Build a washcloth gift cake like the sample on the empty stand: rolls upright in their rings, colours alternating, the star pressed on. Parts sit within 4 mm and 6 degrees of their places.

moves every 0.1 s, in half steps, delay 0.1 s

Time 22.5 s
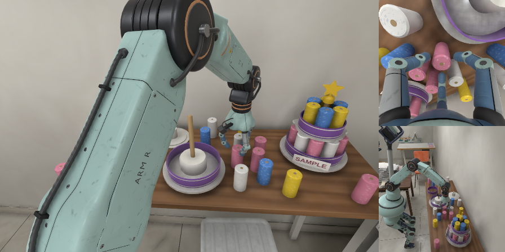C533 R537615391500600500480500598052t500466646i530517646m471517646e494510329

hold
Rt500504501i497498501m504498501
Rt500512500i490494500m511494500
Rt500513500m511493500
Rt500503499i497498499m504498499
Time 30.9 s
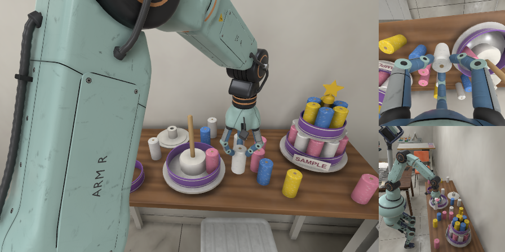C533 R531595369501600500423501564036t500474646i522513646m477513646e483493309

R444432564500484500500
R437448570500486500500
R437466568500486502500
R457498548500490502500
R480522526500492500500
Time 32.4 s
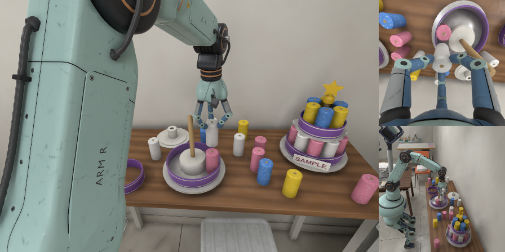C533 R514588389501600500413501549036t500474646i522513646m477513646e479495315

R500552500
R500548500
R500542500
R500538498
R500534498
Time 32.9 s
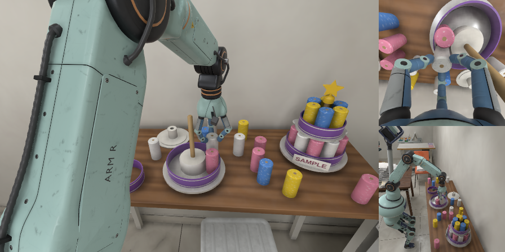C533 R514601389501600500413501549036t500474646i522513646m477513646e480498320

R500526500
R500518500
R500510500
hold
hold
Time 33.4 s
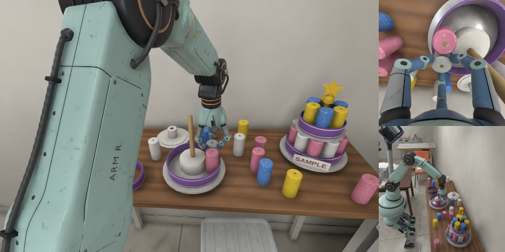C533 R514607389501600500413501549036t500474646i522513646m477513646e481500322

hold
Rt500508497i490495496m510494496
Rt500501500i499500500m501500500
Rt500498500i502501500m498501500
Rt500496500i503502500m497502500
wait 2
Rt500499500i502501500m498501500
Rt500499500
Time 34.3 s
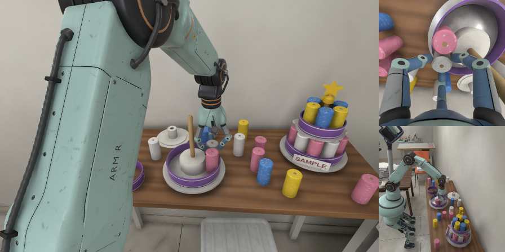C533 R514607389501600500413501549044t500470646i526515646m474515646e481500322

R500490500t500498500
R500472500i501501500m499501500
R511458501500496500500t500498501i502501501
R530456503500492500500
R558468502500486500500t500498500i502501500m498501500
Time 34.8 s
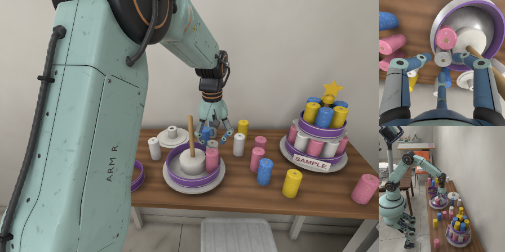C533 R515601389502600500412501547049t500467646i528516646m472516646e481499320

R586488497498478500500t500499500
R601506493499476502500t500498500i502501500m497501500
R607516489500476502500m498501500
R602520488502476500500t500497500i503501500m498501500
R596524490500478500500t500498500i502501500
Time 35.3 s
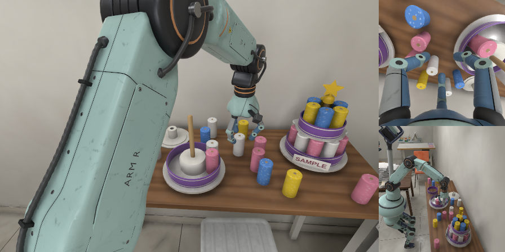C533 R537599388500600500405500531054t500465647i530517647m469517646e491504322

R574532491500480500500t500498500i502501500m499501500
R540538496500486498500m499501500
R514530498501492498500
R502514500
hold
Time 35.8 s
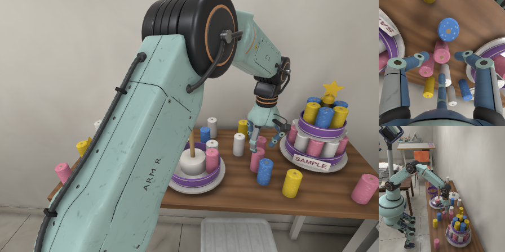C533 R553608387500600500401500515059t500462647i532518647m468519646e501512326

R500500500
hold
R500508500t500501500
R500522498
R501534498t500503499i497498499m503498499
R501534498t500508498i490494497m510494497
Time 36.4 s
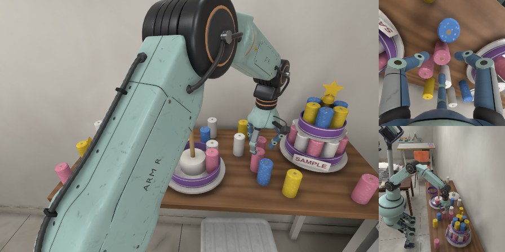C533 R553610386500600500401500515058t500463647i532518647m468519646e501512326

R500524500t500503499i496498499m504498499
R498510500t500498501i502501501m498501501
hold
R500500500
Rt500511500i490495500m509495500
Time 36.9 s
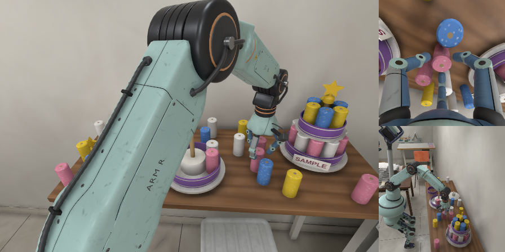C533 R553615386500600500401500515053t500465646i530517646m471517646e502514327

Rt500512500i490495500
Rt500512500i490494500m510494500
Rt500503499i496498499m503498499
Rt500508496i489493495m511494495
Rt500514493i481489490m518489490
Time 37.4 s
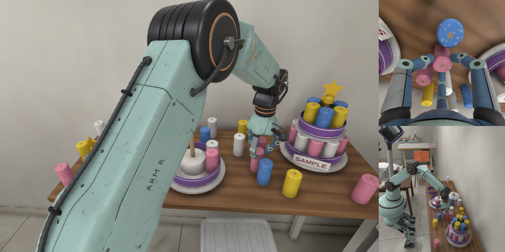C533 R553615386500600500401500515038t500474647i524514647m476514647e502514327

R500490500500498500500t500515493i480489489m519489490
R500468500i481489490
R490444502500496500500
R477422506500492500500
R458412513500488500500
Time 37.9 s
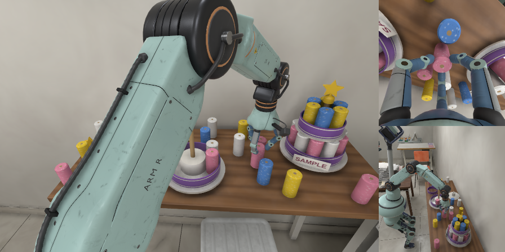C533 R553609386500600500401500514036t500475646i522513646m477513646e501511326

R438418518498486500500
R423428522498486500500
R414438526500488500500
R407444526500488502500
R406452526499488502500
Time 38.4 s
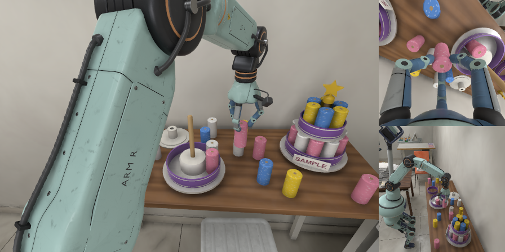C533 R535588391501600500400501502036t500475646i522513646m477513646e489502321

R406460526499488502500
R404466529500488500500
R423484522500490500500
R452510514500492502500
R479522507
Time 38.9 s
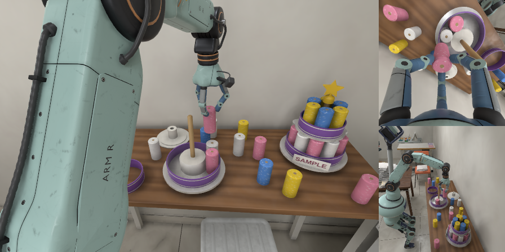C533 R511578398501600500400501491036t500475646i522513646m477513646e478497319

R495514503500498502500
hold
hold
hold
R501518498500498502500
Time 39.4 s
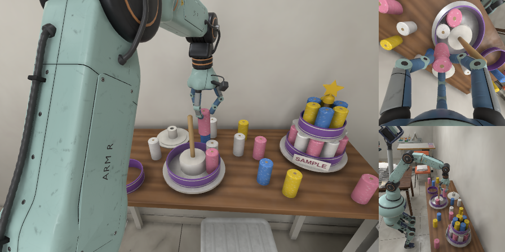C533 R508581399500600500401500489036t500475646i522513646m477513646e478498320

R501538498499494502500
R502548500
R500550500
R500552500
R500552500
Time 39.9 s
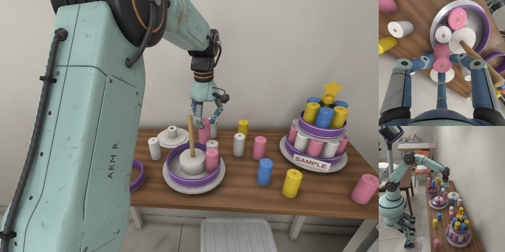C533 R508592399499600499401499486036t500475646i522513646m477513646e479500322

R500546500502502500500
R500542498m519491491
R501536498500504500500
R501532498
R502526500
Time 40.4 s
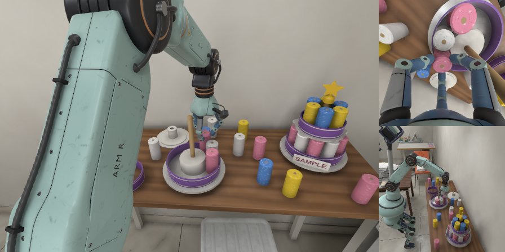C533 R508603398499600500401499488036t500475646i522513646m477513646e480503326

R500520500
R500510500
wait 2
Rt500511496i485492493m514492494
Rt500504499i495497498m505497498
Rt500499500i501500500m499501500
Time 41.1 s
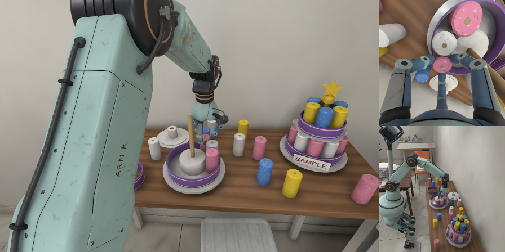C533 R508607398499600500401499488036t500475646i523513646m477513646e481504327

Rt500497500i502501500m497502500
Rt500496500i503502500m497502500
hold
Rt500498500i503502500
Rt500498500m499501500
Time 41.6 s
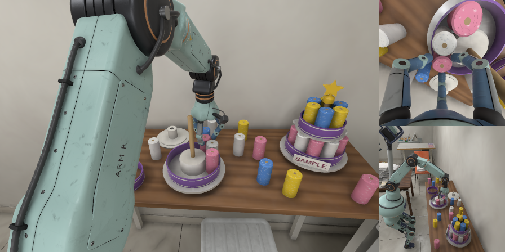C533 R508607398499600500401499488045t500470646i526515646m474515646e481504327

R500498500m499501500
R500482500
R500462502500502500500t500499500i501501500m499501500
R503450514500508500500t500499500
R502448531500516500500t500498500i501501500m498501500
R473464548500524500500
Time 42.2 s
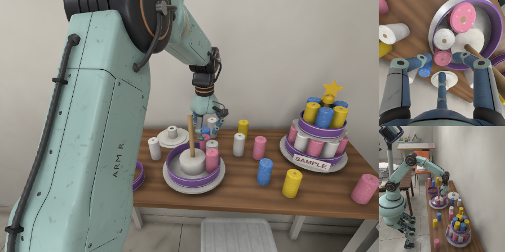C533 R509600400499600500400499491049t500468646i528516646m472517646e480502326

R436484556500530500500t500498500i501501500m498501500
R408500544500532500500
R397504524500530500500t500498500i502501500m498500500
R392506507500530500500
R394506498500530500500m499501500
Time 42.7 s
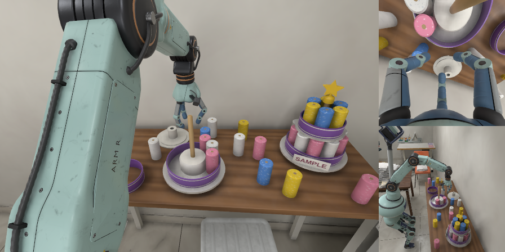C533 R491596411499600500402499517054t500465646i530517647m470518646e474505330

R393506492500528500500t500499500
R396510489500528500500t500498500i501501500m499501500
R415528489500530500500
R435548490500530500500t500499500
R462550495499522502500i501500500
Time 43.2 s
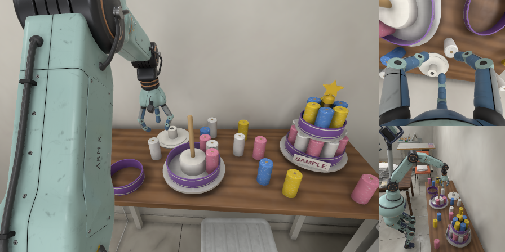C533 R463599409501600501410500544058t500463646i531518647m468518646e463503329

R485538498499514502500
R498520499
R502506500
hold
hold
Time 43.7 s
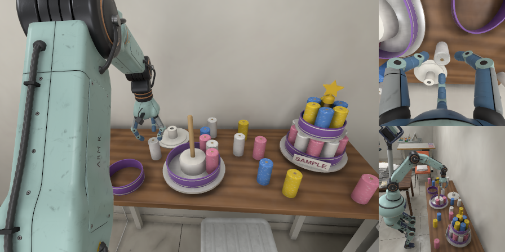C533 R458608408500600500416500554058t500463646i532518647m468519646e462505331

R499516504
R498532507i499500500
R498538507t500505499i493496498m506496499
R499532502t500501500i499500500m500499500
R500520500t500506499i492495498m508495498
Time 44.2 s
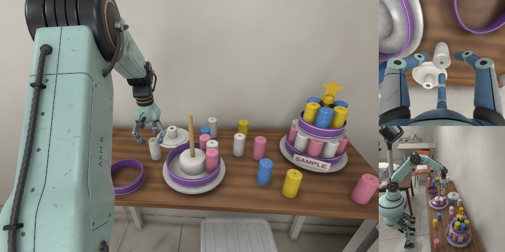C533 R458613409500600500416500554056t500464646i531518646m469518646e461507334

Rt500499501i502501501m498501501
hold
Rt500504501i497498501m503499501
Rt500512500i490494500m510495500
Rt500513500m511494500
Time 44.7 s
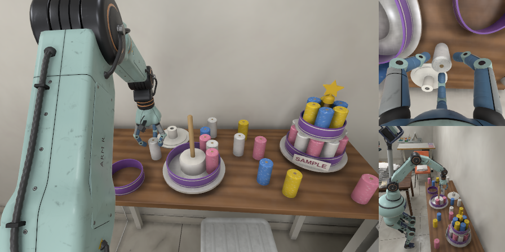C533 R458615409500600500416500554052t500465647i529517646m470517647e461508335

Rt500503499i497498499m503498499
Rt500507496i490494495m510494495
Rt500513494i483490491m517490491
R500498500t500516493i480489490m520488490
R502482500500504500500
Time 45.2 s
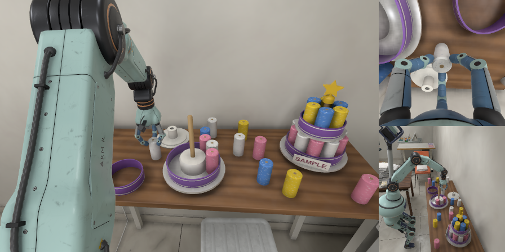C533 R458615409500600500416500554036t500474646i522513646m477513646e461508335

R508462498500508500500
R526446496500518500500
R546436494500530500500
R560432491500536500500
R567434489500536500500
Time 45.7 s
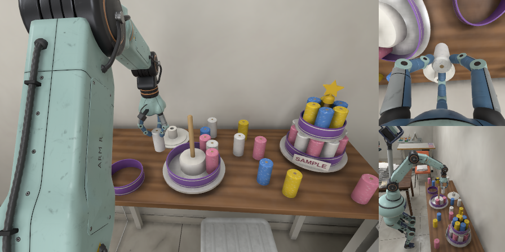C533 R464605408500600500424500565036t500474646i522513646m477513646e464504330

R572438490500536498500
R574438490500536498500
R574438490500536500500
R576442489498536500500
R574448490498534499500
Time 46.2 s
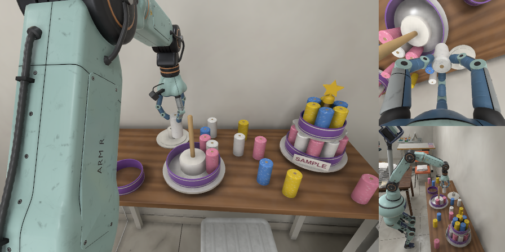C533 R485585405500600501454499589036t500474646i522513646m477513646e470499323

R566458491500532498500
R544486495500528500500
R524512496500524500500
R508516500
R502506500500504498500
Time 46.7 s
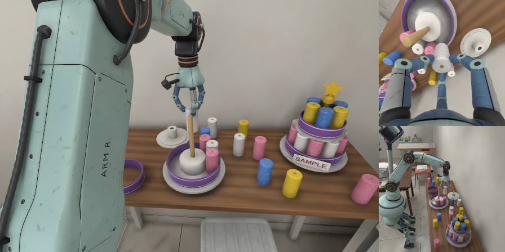C533 R498581403500600500478500598036t500474646i522513646m477513646e475498322

hold
hold
R500518500502496500500
R500538500502494501500
R500548500
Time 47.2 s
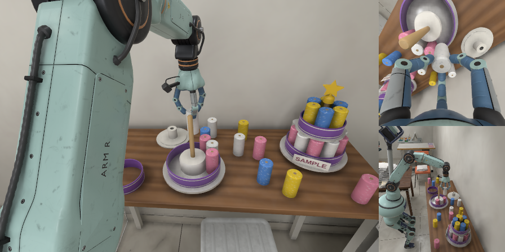C533 R498584403500600501477499597036t500474646i522513646m477513646e475498322

R500550500
R500552500
R500552500
R502548500
R502544500500502500500
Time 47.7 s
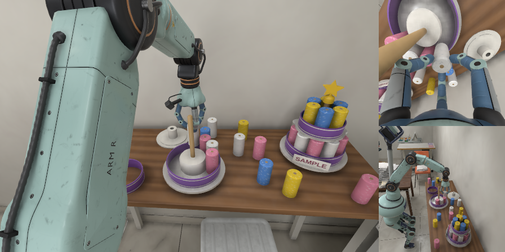C533 R498597403500600501476499597036t500474646i522513646m477513646e476501325

R501540498500504500500
R501532498
R502524500502502500500
R500520500
R500512500
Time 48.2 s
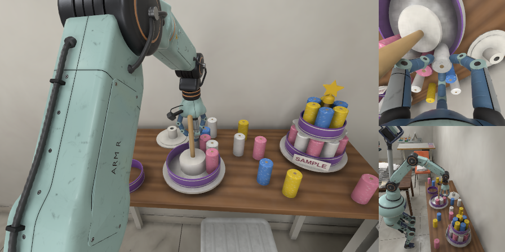C533 R498607403500600501479499598036t500474646i522513646m477513646e477504328

hold
Ri482488491
hold
Rt500511495i486491493m515491493
Rt500504499i495497498m505497498
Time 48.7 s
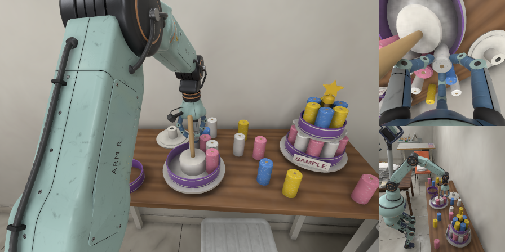C533 R498608403500600501479499598036t500474646i522512646m478513646e477504329

Rt500499500i501501500m499500500
Rt500497500i502502500m497502500
Rt500496500i503502500m496502500
hold
Ri502502500
Rt500499500i502501500
R500496500t500499500i502501500
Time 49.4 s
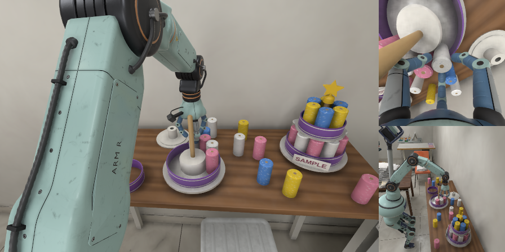C533 R498607403500600501479499598046t500469646i526515646m473516646e477504329

R500480500m499500500
R502462501t500499500m499501500
R510448508498492500500m499501500
R527444516498484500500t500498500i502501500m498501500
R560458516500476500500
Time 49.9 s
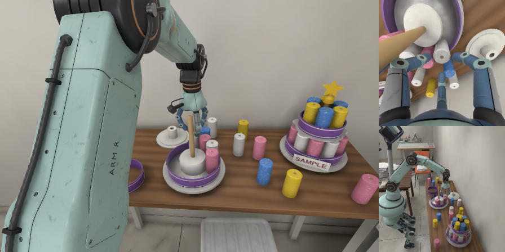C533 R500598404500600501475499597049t500467646i528516646m472516646e477503327

R589478508500470500500t500498500m498501500
R606496502500468498500i501501500
R607508498500470498500t500498500i501501500
R608516493500474500500
R607520491500476500500i502501500m499501500
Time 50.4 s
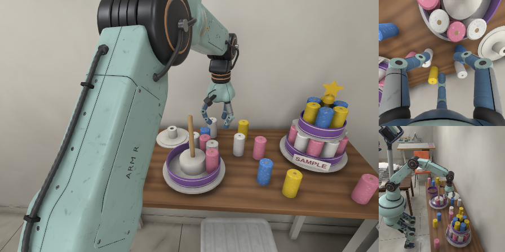C533 R525595405500600500450500586054t500465646i530517646m470517646e486508330

R605522492500476498500
R605526492500476498500t500499500m498501500
R603528490500476498500
R593532491501476498500t500499500
R560536493502482500500t500499500
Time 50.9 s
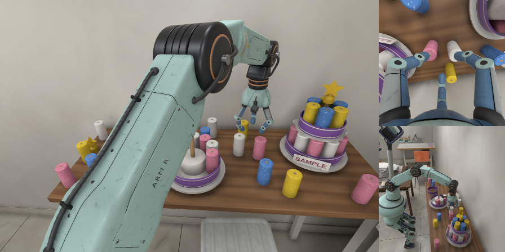C533 R553602403500600500431500573058t500463646i532518646m468519646e502521334

R528536497500488500500
R508522500500494498500
R502508500501498498500
hold
hold
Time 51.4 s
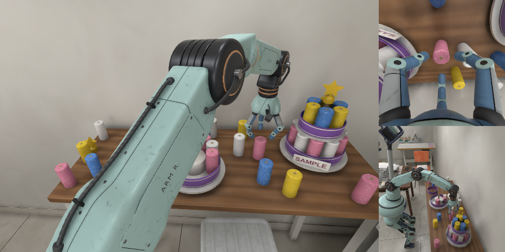C533 R559608402500600500426500567058t500463646i532518646m468519646e507527335

R500514500t500501500i499500500m501499500
R500530498m501500500
R500536498t500505499i494496499m506496499
R500530498t500501500i500499500m501500500
R500518500t500506499i493496498m508496498
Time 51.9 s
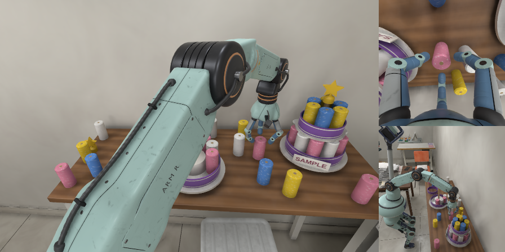C533 R559614402500600500426500567052t500465646i529517646m471517646e508528336

R500506500t500499501i502501501m498501501
hold
Rt500504501i497499501m503498501
Rt500512500i490494500m510494500
Rt500513500i489494500m511494500
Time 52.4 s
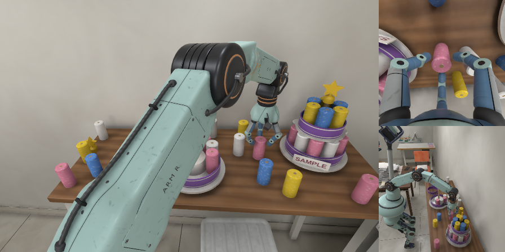C533 R559615402500600500426500567047t500469647i527516647m473516647e508528336

Rt500503499i496498499m504498499
Rt500506497i492495496m509494495
Rt500510495i487492493m515491492
R500496500t500512495i486492493m515491493
R500478500
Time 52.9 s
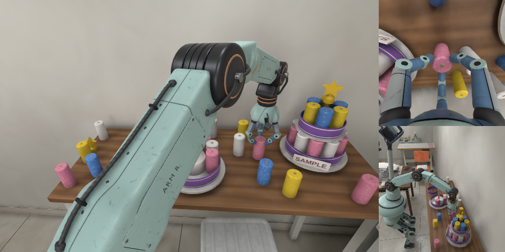C533 R559615402500600500426500567037t500473647i523513646m477513646e508528336

R498454500m515491493
R487426499t500512495i486493494m515490493
R473410501i485492493
R452406500m516489492
R434416500t500513494i484491492m517489491
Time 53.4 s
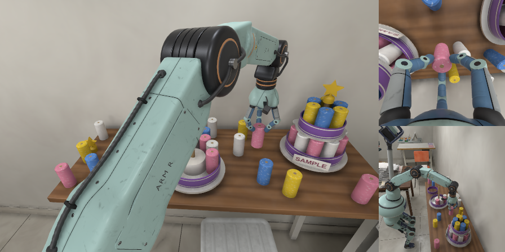C533 R555598402500600501426500567036t500474646i522513646m477513646e505522333

R415430499t500515494i483491492m518488491
R405444499i482490491m519488490
R399458499t500515494
R394470498
R390478499
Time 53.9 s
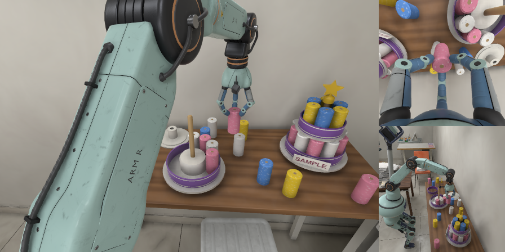C533 R534583401501600501426500567036t500474646i522512646m477513646e490507327

R390482499
R388484499
R388486499
R392490498
R401494498
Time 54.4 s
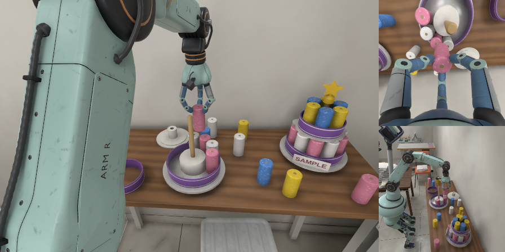C533 R500578401501600501426500567036t500474646i522512646m477513646e476498320

R432510499
R465526501
R488522501
R498508500i483491492m518486490
hold
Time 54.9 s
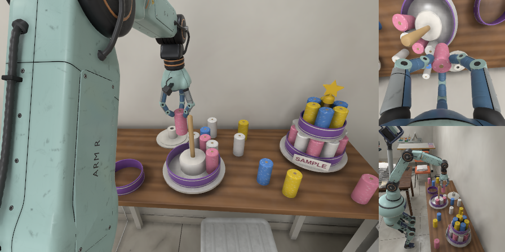C533 R487581401500600500426500567035t500474646i521512645m478514646e471496319

hold
R498518499500496498500
R495538495500492498500
R495548497
R500550498
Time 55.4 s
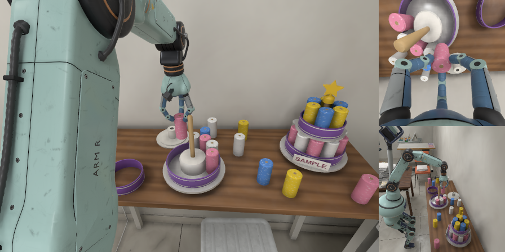C533 R487586400501600500423501564035t500474646i521512645m477513646e471496319

R502552500
R500552500
R500548500m518485490
R502544500500502500500
R502536501502506500500
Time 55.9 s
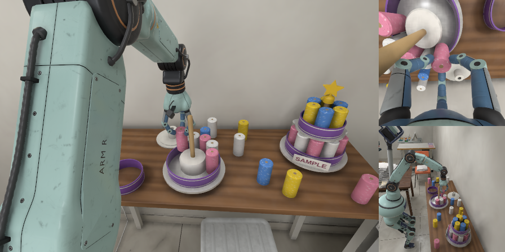C533 R487600400501600500423501564035t500474646i521512645m477513646e471499323

R502532501500506500500
R502526501
R502518500
R500510500
hold
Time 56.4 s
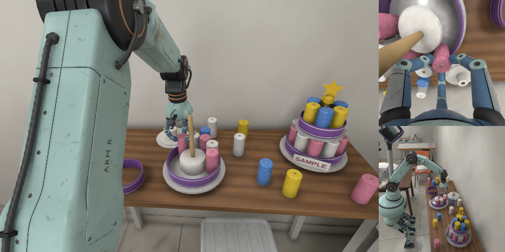C533 R488607400501600500425501567035t500473646i521512645m477513646e472502326

hold
Ri485490493m518485490
Rt500512495i488493495m514489493
Rt500504498i496498498m505496498
Rt500499500i501501500m499501500
Rt500497500i503502500m498502500
Rt500496500i503502500m497502500
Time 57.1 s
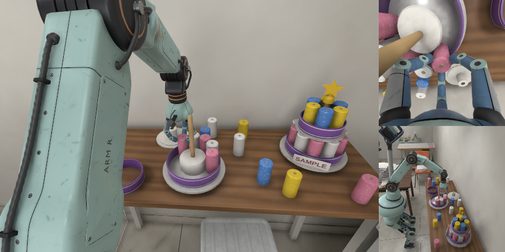C533 R487607401501600500425501567039t500472646i522513646m475514646e472502327

hold
Rt500499500i503502500m498501500
Rt500499500i503502501
R500496500m499501500
R500482500i502501501
R500464500500502498500t500499500i502501500m499501500
